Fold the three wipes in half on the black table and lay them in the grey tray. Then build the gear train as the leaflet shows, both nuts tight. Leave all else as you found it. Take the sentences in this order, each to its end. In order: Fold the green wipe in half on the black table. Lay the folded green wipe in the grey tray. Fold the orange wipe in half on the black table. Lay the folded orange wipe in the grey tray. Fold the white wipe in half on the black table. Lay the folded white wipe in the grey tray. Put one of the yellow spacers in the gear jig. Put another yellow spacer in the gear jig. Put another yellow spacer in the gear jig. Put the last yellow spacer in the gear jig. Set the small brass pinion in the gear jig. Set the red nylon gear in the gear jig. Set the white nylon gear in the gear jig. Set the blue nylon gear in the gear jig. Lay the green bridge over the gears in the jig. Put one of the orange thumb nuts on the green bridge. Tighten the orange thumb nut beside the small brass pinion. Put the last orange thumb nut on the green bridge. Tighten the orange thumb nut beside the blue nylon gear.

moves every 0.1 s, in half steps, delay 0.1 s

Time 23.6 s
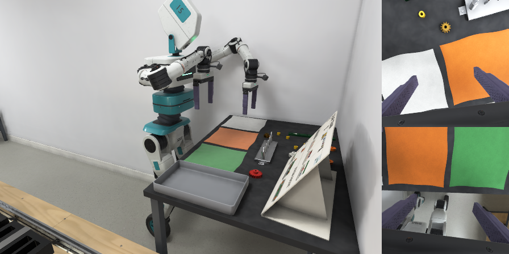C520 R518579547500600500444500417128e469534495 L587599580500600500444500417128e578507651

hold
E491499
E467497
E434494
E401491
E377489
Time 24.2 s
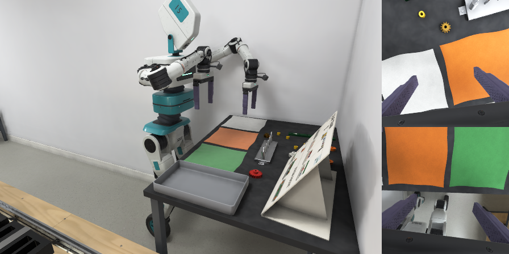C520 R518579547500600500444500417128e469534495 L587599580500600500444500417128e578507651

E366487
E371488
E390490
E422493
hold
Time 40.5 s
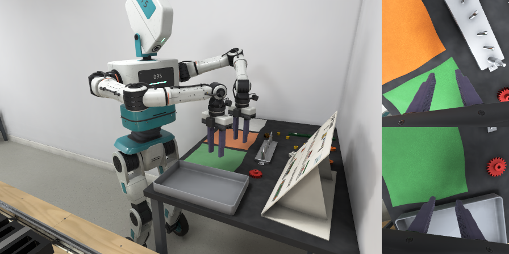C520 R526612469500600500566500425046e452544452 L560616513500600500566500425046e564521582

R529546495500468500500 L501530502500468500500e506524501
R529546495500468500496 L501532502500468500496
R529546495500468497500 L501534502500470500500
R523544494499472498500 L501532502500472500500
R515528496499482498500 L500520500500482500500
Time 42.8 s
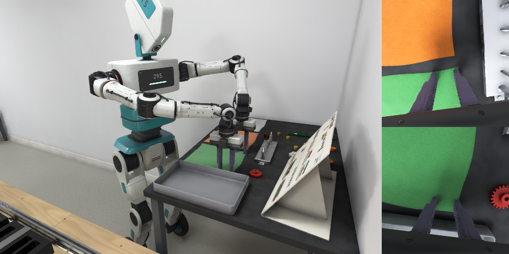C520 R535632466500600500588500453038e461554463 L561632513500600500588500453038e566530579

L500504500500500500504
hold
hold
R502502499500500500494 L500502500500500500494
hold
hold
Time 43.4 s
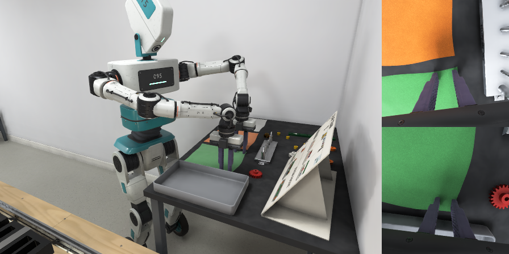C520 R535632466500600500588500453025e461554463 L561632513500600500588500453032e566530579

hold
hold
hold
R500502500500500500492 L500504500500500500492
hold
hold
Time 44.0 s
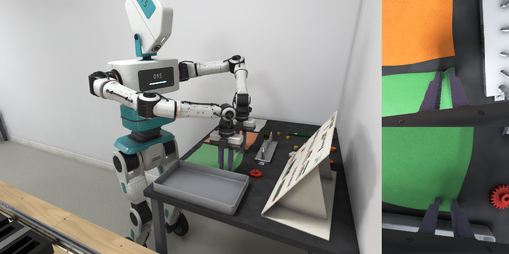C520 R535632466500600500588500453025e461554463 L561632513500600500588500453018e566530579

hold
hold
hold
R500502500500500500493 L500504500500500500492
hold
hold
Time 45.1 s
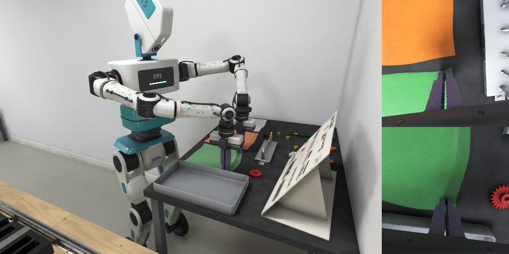C520 R535632466500600500588500453004e461554463 L560632513500600500588500453005e566530579

hold
R500502500500500500495 L503504500500502500495
hold
hold
R502502499
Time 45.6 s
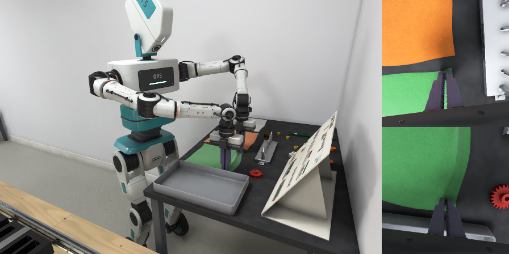C520 R535632466500600500588500453006e461554463 L560632513500600500588500452006e566530579

hold
hold
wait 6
R500494500500500500520
R500486500500500500537
R498488501
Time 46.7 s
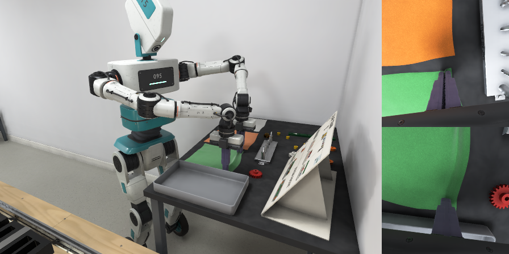C520 R535632466500600500588500453000e461554463 L560632513500600500588500452003e566530579

R494496502500500500540
R493500503500500500540
R493500503
R497504503
R498506501
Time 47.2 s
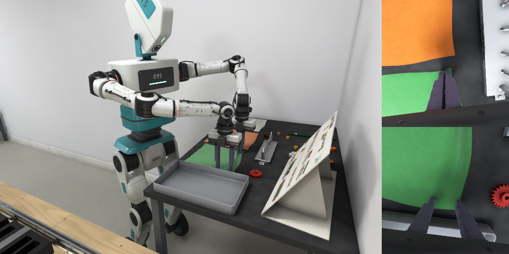C520 R534630467500600500588500453046e459553460 L560632513500600500588500452003e566530579

R500508500
R500510500
R500510500
R502508499
R502506499
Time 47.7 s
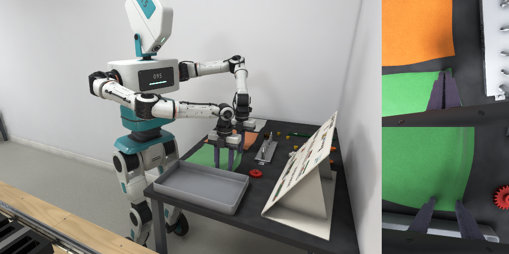C520 R533632467500600500588500453046e459555461 L560632513500600500588500452003e566530579

hold
R502504499500500500497
hold
hold
hold
R500504500500500500495
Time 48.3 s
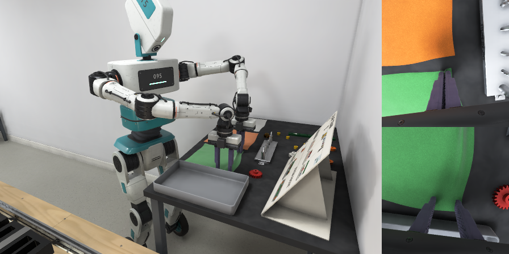C520 R534632467500600500588500453043e459555461 L560632513500600500588500452003e566530579

hold
hold
R500504500500500500493
hold
hold
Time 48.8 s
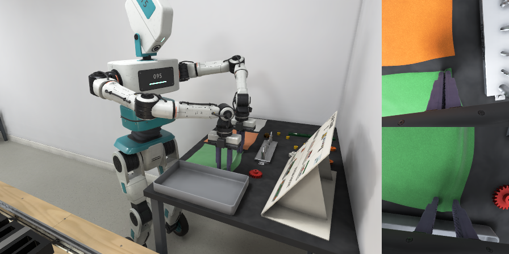C520 R533632467500600500588500453032e459555461 L560632513500600500588500452003e566530579

R502504499501500502492
hold
hold
hold
R500504500499500498492
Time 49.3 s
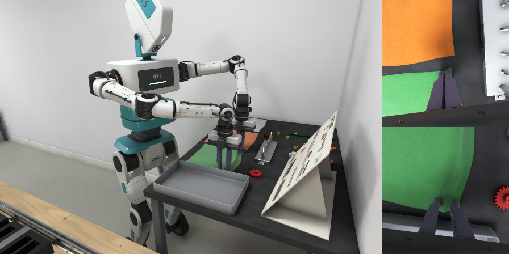C520 R533632467500600500588500453024e460555461 L560632513500600500588500452003e566530579

hold
hold
hold
R502506499500500500493
hold
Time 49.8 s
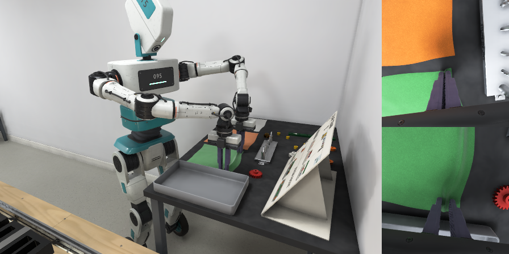C520 R533632467500600500588500453017e459555461 L560632513500600500588500452003e566530579

hold
hold
R500506497500502500497
hold
R500504497500500500504
Re502494499
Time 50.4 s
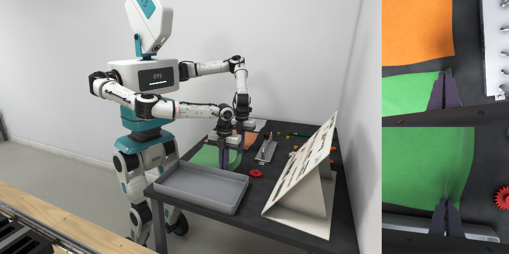C520 R533632467500600500588500452004e459555461 L560632513500600500588500452003e566530579

R500504497500500500495
hold
hold
hold
hold
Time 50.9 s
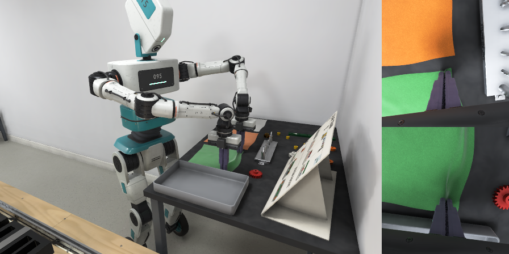C520 R533632467500600500588500453002e459554460 L560632513500600500588500452003e566530579

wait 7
R499488498 L498486501
R496472501 L495468504
R491462505 L489458506
R487462506 L483460508e497474513
R481466508 L476462512
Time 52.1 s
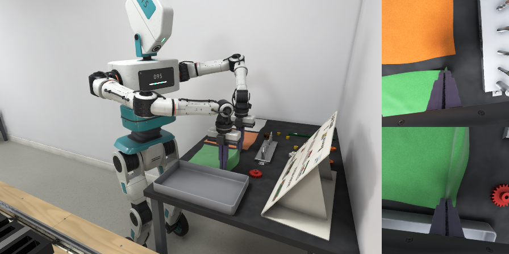C520 R533628467500600500588500453002e458552458 L560627513500600500588500452003e566528582

R474468513 L470462517
R465470520 L461462521
R459470523 L453466525
R456478522 L450474527
R456486522e477486478 L452482526
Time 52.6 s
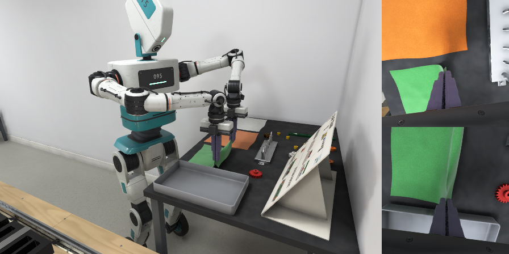C520 R526619471501600500588499453002e452548452 L551617518500600500588500452003e565522587

R461496521e481490482 L453496525
R464506519e484502487 L455506524
R464514519 L458516524
R465518518 L458522524e500500497
R470518517 L459524523e501500494
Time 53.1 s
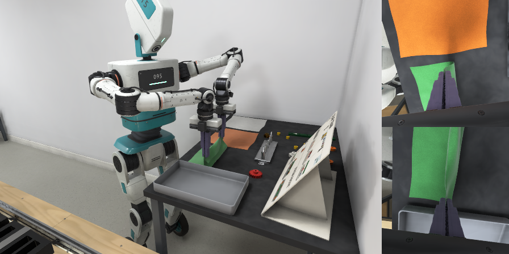C520 R514617478501600500588500453002e445547446 L537615525500600500588500452003e565521590

R473520514 L465524520
R476520512 L473524517
R480520511 L476524514e504522492
R483520508 L479522512e507530499
R483520508 L480524511e506526498
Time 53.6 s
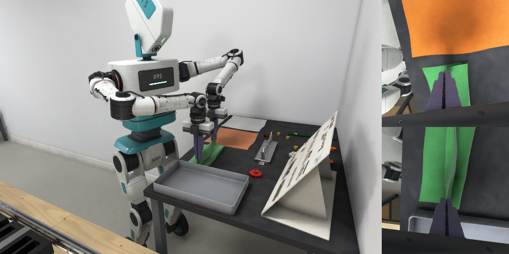C520 R507622481501600500588500453002e442550444 L529621530500600500588500452003e565523588

R487520506 L485526510
R491520505 L488524507
R494514502 L494514505
hold
hold
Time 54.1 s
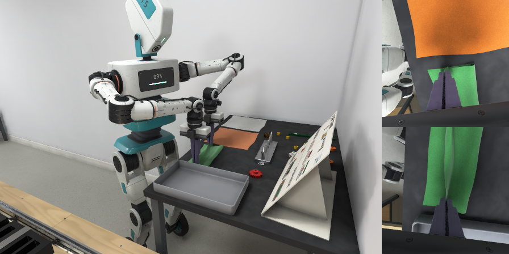C520 R504628483500600500588500453002e440553444 L525628532500600500588500452003e566528586

L500500500
R500500500498500501514 L500500500500500500514
R500500500498500501507 L500502500500500500507
R500502500500500500515 L500502503500500500515
R497502500 L498502501
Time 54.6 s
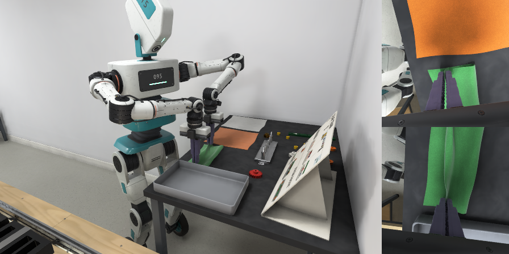C520 R504628483500600500588500453002e440552444 L525628532500600500588500452005e566528586

R497502503500500500509 L497502500500500500508
R497502503 L497500500
R495500504500500500521 L497500503500500500505
R489500506 L493500503
R483500508500500500524 L489500506500498500505
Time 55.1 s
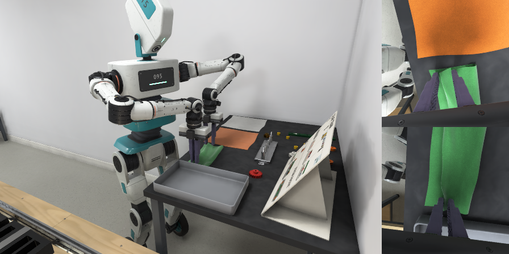C520 R503628484500600500588500453021e440553444 L524628533500600500588500452030e566528586

R482500509 L489500506
R483498508500500500504 L491498505500500500503
R491486505 L496486501
R500474500 L500474500
R504466499 L504468499
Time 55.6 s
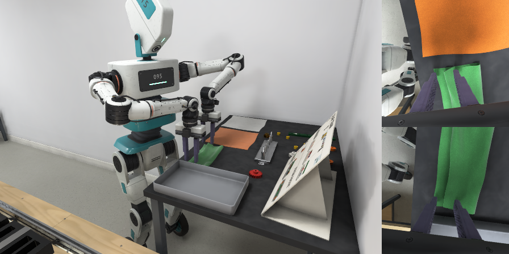C520 R499626486500600500588500453038e438552442 L522626534500600500588500453038e566528586

R506470498 L506470498
R512482493 L514482492
R521494488500500500505 L523494487500500500505
R535502482 L536502478
R545506476 L549506471e499500496
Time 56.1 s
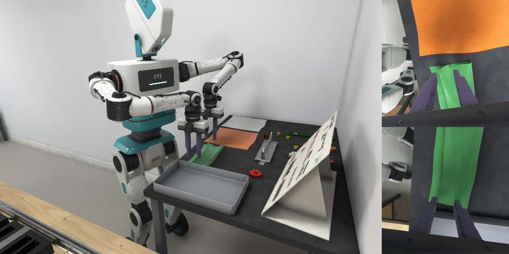C520 R503621484500600500588500453038e439550443 L526621532500600500588500453038e566525589

R553512470 L561512464e498498488
R556514470 L562514463e499502486
R536510481500500500497 L540508476e500508490
R513502494 L514502492
hold
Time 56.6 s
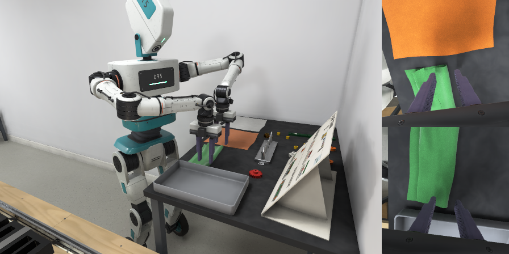C520 R515624477499600501588501453043e446551447 L539624524499600500588501453043e566526587

R500500500499500498507 L500500500499500498503
hold
hold
L500500500500500500494
hold
hold
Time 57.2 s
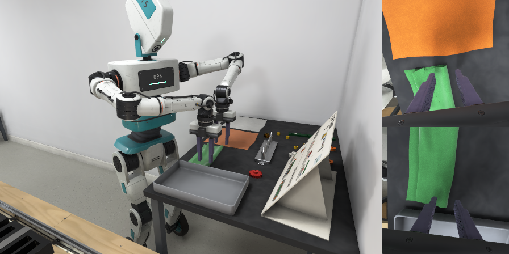C520 R515623477500600500588500453040e446550447 L539624524500600500588500453046e566526588

R502514499501500502508 L497514500501500502489
R503528497503500503500 L497528500503500503500
R503530497 L499530498503500503500
R502524499501500502500 L500524500
R501518502 L498518501
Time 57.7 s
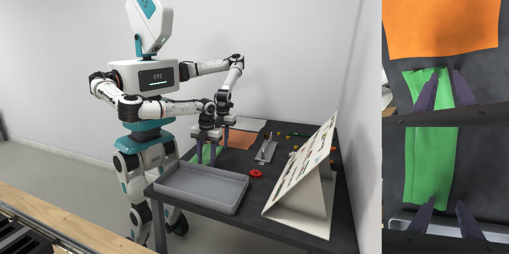C520 R515628477498600501588502453048e447553448 L538628524498600501588502453035e566529586

R503514500 L500516500
R502512499 L500512500
L500508500501500502500
R500504500
hold
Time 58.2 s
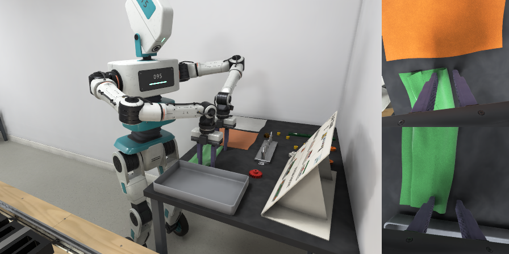C520 R515631477498600502588503452048e447555449 L538632524498600502588503453035e567530584

hold
hold
R500502500500500500492 L500502500500500500494
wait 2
L500502500500500500504
hold
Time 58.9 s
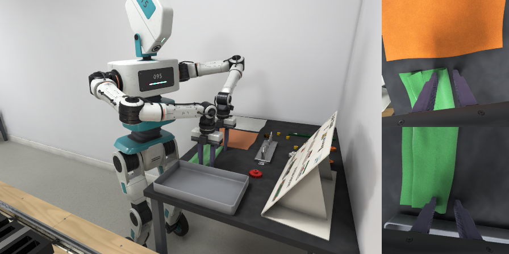C520 R515631477497600502588503452040e447555449 L538632524498600502588503453035e566531584

hold
R502502499499500498492 L500502500499500498495
hold
hold
R502504499500500500500 L502502499500500500505
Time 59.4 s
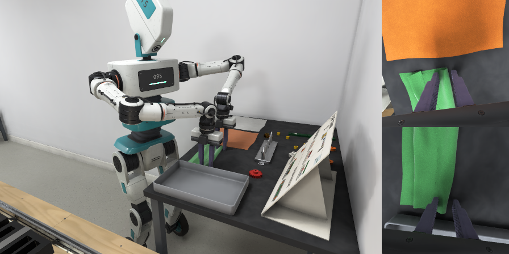C520 R515631477498600501588503452033e447555449 L538632524498600501588502453029e566530584

hold
hold
hold
R502502499499500498491 L502502499500500500493
hold
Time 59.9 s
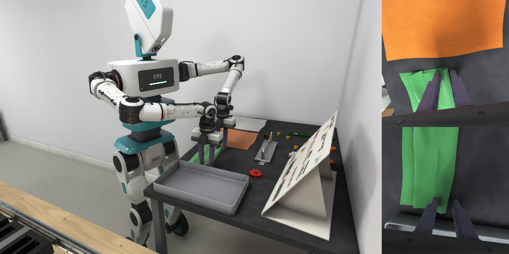C520 R515631477497600501588503452033e447555449 L538632524498600502588503453017e566531584

hold
hold
hold
hold
R502502499500500500491 L502502499500500500492
L502502499500500500492
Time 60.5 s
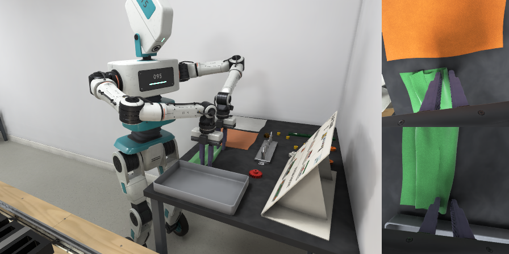C520 R515631477497600501588503453024e447555449 L538632524498600502588503453017e566531584

L502502499499500498492
L503502500499500498495
R502504499499500498494
hold
R502504499500500500497
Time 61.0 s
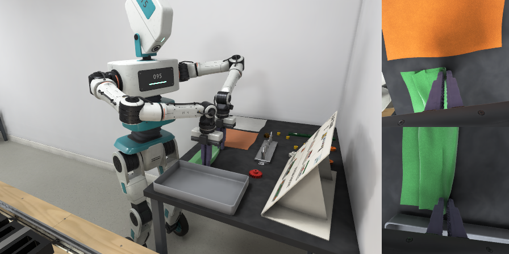C520 R515631477497600501588503452009e447555449 L538631524498600501588502453007e566530584

hold
hold
hold
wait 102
R496486501500500497500e492486491 L498492504499500498500
R491468505499500496500 L494472505497500497500
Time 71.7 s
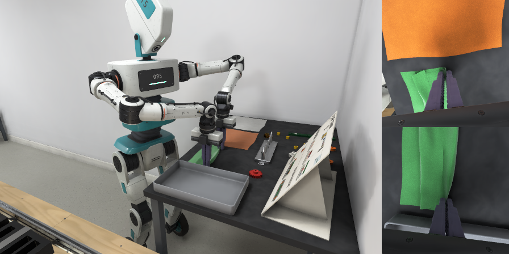C520 R515631477498600501588503453003e448555449 L538631524498600501588503453006e566530584

R487456506 L489460506
R482452509499500498500 L483454508499500498500
R476450512 L479452512
R470450517 L474450516e493470511
R464448519 L467446516
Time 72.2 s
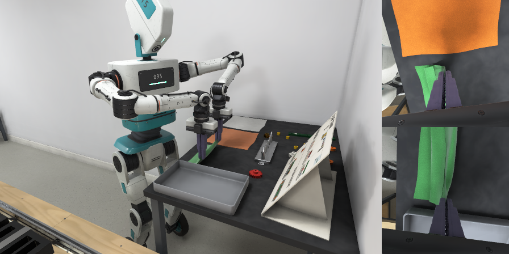C520 R510619480500600500588500452003e444549445 L534619526500600500588500453003e566526589

R459446523 L461446519
R461446521 L464448519
R467448519 L468448518
R472452513 L474450516
R476454512e492470496 L480454511e495490507
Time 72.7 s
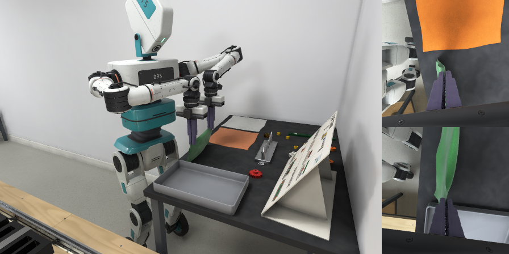C520 R500604485501600500588499452003e439542442 L525604531500600499588500453003e564518592

R482454509 L485456507e491474508
R486460508 L488460507
R491476505 L493476503
hold
L502500499
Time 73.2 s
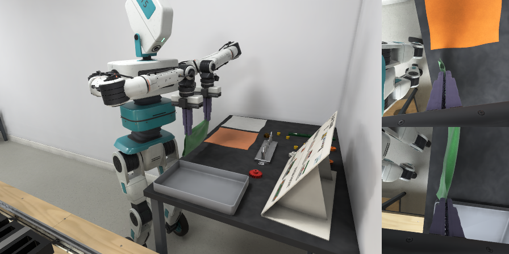C520 R496595487500600500588500452003e437536441 L521595533500600500588500453003e562513595

hold
hold
hold
hold
hold
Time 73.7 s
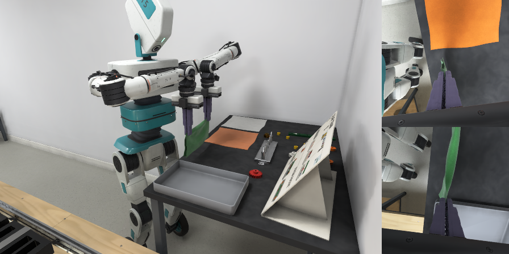C520 R496595487500600500588500452003e437536441 L521595533499600500588501453003e562513594

hold
hold
hold
hold
hold
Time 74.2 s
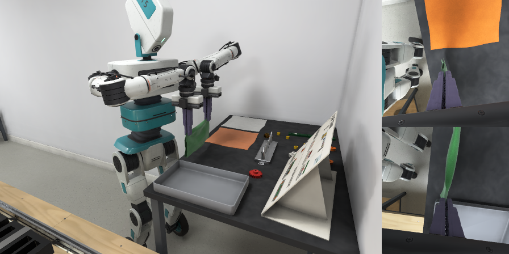C520 R496595487500600500588500452003e437536441 L521595533499600500588501453003e562513594

hold
hold
hold
hold
hold
